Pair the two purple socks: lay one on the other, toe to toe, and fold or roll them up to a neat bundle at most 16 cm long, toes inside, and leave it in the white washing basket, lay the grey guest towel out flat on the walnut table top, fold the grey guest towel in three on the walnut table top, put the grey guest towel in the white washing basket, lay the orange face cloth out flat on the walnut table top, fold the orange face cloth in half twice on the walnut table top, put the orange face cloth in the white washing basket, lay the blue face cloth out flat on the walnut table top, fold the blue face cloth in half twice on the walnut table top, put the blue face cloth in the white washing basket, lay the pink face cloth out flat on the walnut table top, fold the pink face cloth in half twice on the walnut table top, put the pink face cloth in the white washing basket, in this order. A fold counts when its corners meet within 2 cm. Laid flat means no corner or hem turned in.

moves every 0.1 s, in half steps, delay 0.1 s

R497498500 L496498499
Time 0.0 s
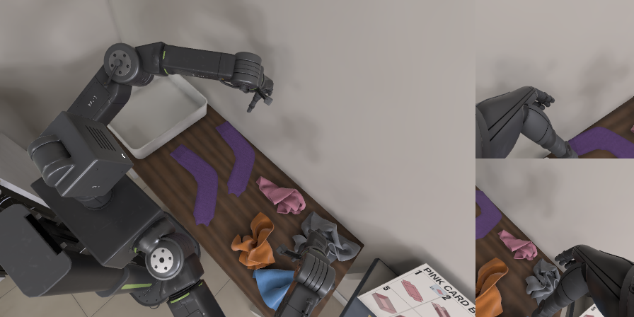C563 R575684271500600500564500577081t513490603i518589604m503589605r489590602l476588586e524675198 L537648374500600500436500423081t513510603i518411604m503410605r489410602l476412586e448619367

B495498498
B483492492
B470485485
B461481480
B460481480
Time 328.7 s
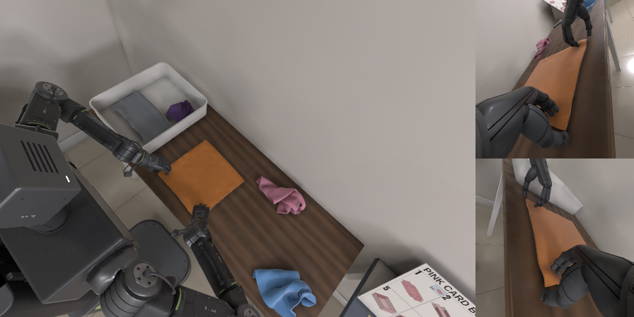C563 R492755306499600502503498600036t512515604i518564605m503564605r489564602l477566592e529691219 L449754352502600500400502496036t512485605i517436606m503437605r490436602l477434592e362681382

hold
Rm500500501 L498504499
hold
Ri500500501 Li501500500
Rm501500501
Rt500501500i500498500m501499500r500498500l500498500 Li501501500r500502500l500502500
R500506500t500504500m500499500r500494500l500494500 Lt501495499i500503499m500501500r500506500l500507500
Rt500501501i500497500m500498500r500498500l500498500 L501502498t500498500i500503500m500502500r500502500l500501500
R500504503t500504500i500495500m500496500r500497500l500497500 L506502499t500496500i500505500m500504500r500503500l500503500
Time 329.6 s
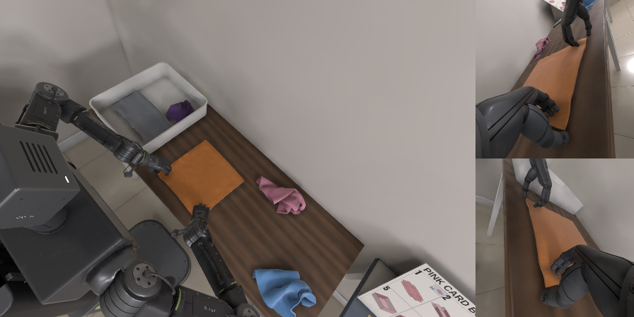C563 R492755306499600502503498600033t512517604i517563605m503562605r489561602l477562592e529691219 L449755352502600500400502496033t513483604i518437605m503437605r490440602l477438592e363681382

R501504506t500502500i500499500m500500501r500497500l500497500 L508502499t500497500r500504500l500504500
R501504508t501508499i500496499m500498500r500495500l500496500 L508502499500500503500t500496500i500505500m500504501r500505500
R500504510t500504500i500496500m500497500r500496500l500496500 L508502499t500496500i500505500m500504501r500505500l500505500
R500502510497500500500t500503501m500497501r500495500l500495500 L508502499t500496500i500504500m500504501r500505500l500505500
R500502507t500502500i500496501m500495501r500495500l500495500 L508502499t500496500i500504500m500504500r500505500l500506500
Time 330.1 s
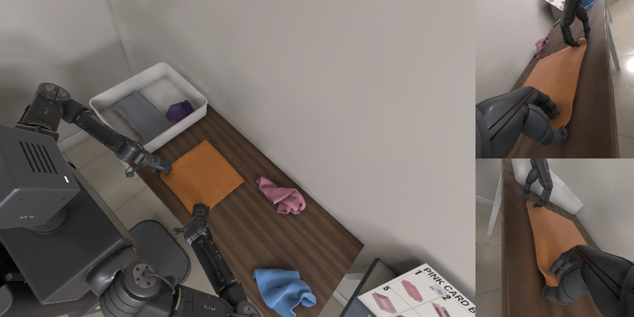C563 R492755308499600502503498600020t513523604i517555605m504556604r489555602l477557592e529692221 L451755352501600501400501497020t513477604i518445605m503445605r490446602l476444592e365682382

R500502507t500504500m500497501r500495500l500495500 L507502500t500496500i500504500m500504500r500504500l501505500
R500502507498500499500t500505500i500497501m500497501r500495500l500494500 L507502500t500496500i500504500m500504500r500505500l501505500
Ri500496500m500496501 L506502499t500496500i500503500m500503501
R499504504t500505500i500496500m500496501r500495500l501495500 L506502499499500502500t500496500i500503500m500503501r500505500l500505500
R500504503t500505500i500496500m500496500r500494500l501494500 Lt500495500i500503501m500503501r500506500l500506500
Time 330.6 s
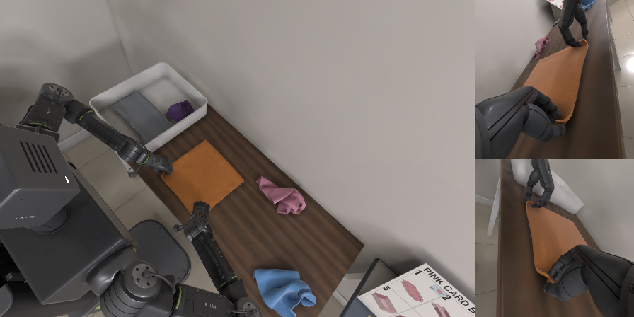C563 R492755310499600501503499600009t513527605i517549605m504549605r489548602l476549592e529692223 L452755352501600500400501497009t513473604i518451605m503451605r490453602l477451592e367683383

Rt500506499i500496500m500495500r500494500l500494500 L501502498t500495500i500503501m500504501r500506500l500506500
R500504500t500507499i500496500m500496500r500494500l500494500 Lt500495500i500505500m500504500r500506500l500506499
Rt500504499i500495500m500496500r500494499l500495500 Lt500494500i500506499m500505500
Rt500503499i500496500m500495500 Lt500493500i500507499m500505500r500503499
Ri500500499m500495500 L500502500i500506498m500506499l500501500
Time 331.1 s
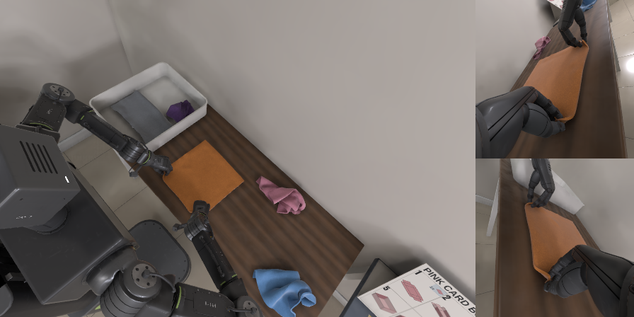C563 R492754311500600501503499600005t513526606i517544606m503543605r489539602l476540592e529693224 L453754352500600500400500497000t513469606i518456606m503457606r489461602l477460591e367683383

Rm500495500 Lt500492498i499504499m501502499
Rt500513497i500495498m500499499 L498504499t500484495i499507497m501504498
Rt501519495i500492497m500498498 Lt501478493i499509497m501505498
Rt502523492i499490496m500497497 Lt501477492i499510496
hold
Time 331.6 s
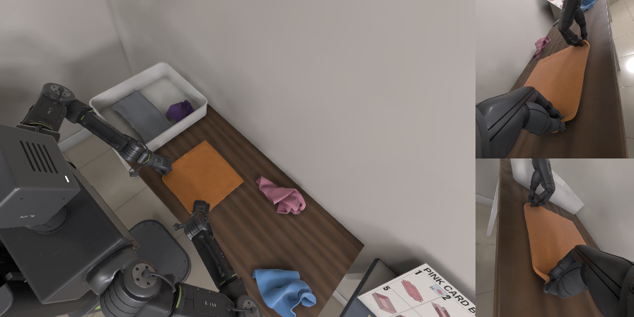C563 R492755311500600501503499600002t513527606i518542605m503541605r489539602l477539592e529693224 L453754352500600500400500497000t514467606i519457606m503459606r489462602l477460592e367683383

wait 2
R501498498498502499500 L500498500
R503492500 L501492498500498503500
R503480502497502500500 L504480501e510488507
R504468505496504499500 L506468502500496503500m500505497
R504460508496504499500 L508460503500496503500
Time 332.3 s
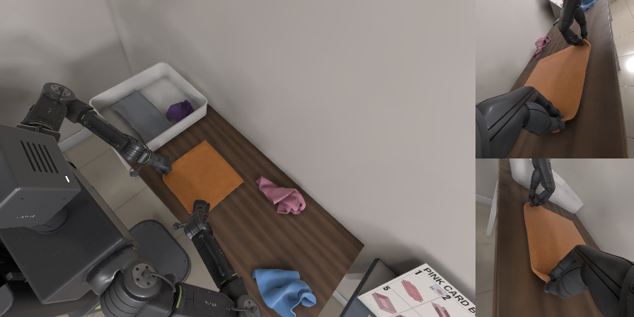C563 R493753311500600500504500600002t512527606i516542605m503541604r489539602l477539592e530692224 L454752353499600500400499496000t513466606i519457606m503459606r489462602l477460592e368681384

R502460507496504499500 L508460503499496504500
R502468507 L506466502500496503500
R502476504497502500500 L506476502500498503500
hold
hold
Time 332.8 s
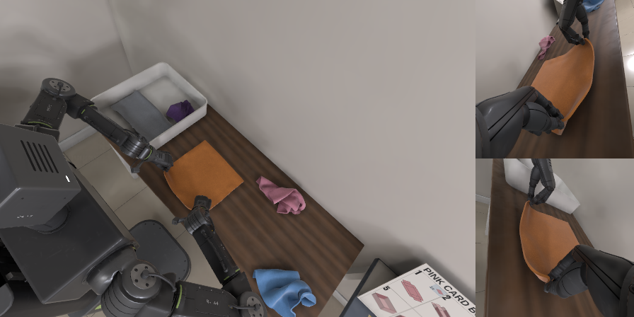C563 R494745313500600497507503600002t512527606i516542605m503541604r489539602l477539592e531690227 L455745354496600500400496493000t513466606i519457606m503459605r489462602l477460592e369679385

hold
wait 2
R501492498500502503500 L499492502499496502500
R507484498499506504500 L498482506496492502500
R514468498497510508500 L499468514492486504500
R521458498494516511500 L502458521489480504500
